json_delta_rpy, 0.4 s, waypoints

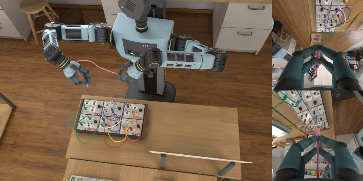R 411 -205 299, 15 64 -75, -97 22 0, 1, tips 18 -7 131, 19 10 131, -19 6 130, -19 -6 130. L 382 -10 374, 8 -67 -74, 99 12 0, 0, tips 19 5 131, 19 -6 132, -19 -8 130, -19 11 130. Base. Camera 962 290 1383, -45 -19 -87, -26 96 -8

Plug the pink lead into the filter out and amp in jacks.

{"right": {"position": {"x": 4.1, "y": -4.8, "z": 117.0}, "rotation": {"roll": -0.7, "pitch": 0.4, "yaw": 0.0}, "grip": 0.00, "thumb": {"thumb_x": 0.0, "thumb_y": 8.2, "thumb_z": -3.6}, "index": {"index_x": 0.0, "index_y": -13.2, "index_z": -5.7}, "middle": {"middle_x": 0.0, "middle_y": -10.0, "middle_z": -4.9}, "ring": {"ring_x": 0.0, "ring_y": 10.7, "ring_z": -4.9}}, "left": {"position": {"x": 5.3, "y": -14.2, "z": -70.6}, "rotation": {"roll": 0.3, "pitch": 0.1, "yaw": -0.1}, "thumb": {"thumb_x": 0.0, "thumb_y": -8.8, "thumb_z": -3.8}, "index": {"index_x": 0.0, "index_y": 15.2, "index_z": -7.8}, "middle": {"middle_x": 0.0, "middle_y": 11.0, "middle_z": -5.1}, "ring": {"ring_x": 0.0, "ring_y": -11.2, "ring_z": -4.9}}, "base": {"forward": 0.0, "left": 0.1, "turn_left": 0.0}}
